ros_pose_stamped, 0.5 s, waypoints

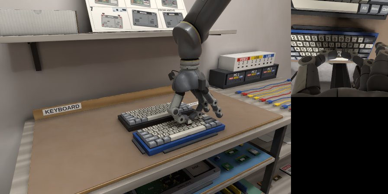R 462 -177 58, -5 -1 -100, -38 -92 2, 8, tips 0 -17 158, 30 111 168, 0 14 161, -30 111 168. Base. Camera 203 349 352, 61 -71 -35, -76 -65 -2
pose: {position: {x: 0.4619, y: -0.1767, z: 0.0581}, orientation: {x: 0.980, y: -0.195, z: -0.024, w: 0.008}}
gripper: {position: 0.0079}
thumb: {thumb_x: 0.0000, thumb_y: -0.0172, thumb_z: 0.1580}
index: {index_x: 0.0303, index_y: 0.1108, index_z: 0.1676}
middle: {middle_x: 0.0000, middle_y: 0.0140, middle_z: 0.1609}
ring: {ring_x: -0.0303, ring_y: 0.1109, ring_z: 0.1678}
base: {forward: 0.0000, left: 0.0000, turn_left: 0.000}

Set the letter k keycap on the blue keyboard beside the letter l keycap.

pose: {position: {x: 0.4621, y: -0.1767, z: 0.0488}, orientation: {x: 0.981, y: -0.194, z: -0.024, w: 0.008}}
gripper: {position: 0.0000}
thumb: {thumb_x: 0.0000, thumb_y: -0.0143, thumb_z: 0.1574}
index: {index_x: 0.0303, index_y: 0.1105, index_z: 0.1678}
middle: {middle_x: 0.0000, middle_y: 0.0100, middle_z: 0.1591}
ring: {ring_x: -0.0303, ring_y: 0.1108, ring_z: 0.1679}
base: {forward: 0.0001, left: 0.0000, turn_left: 0.000}
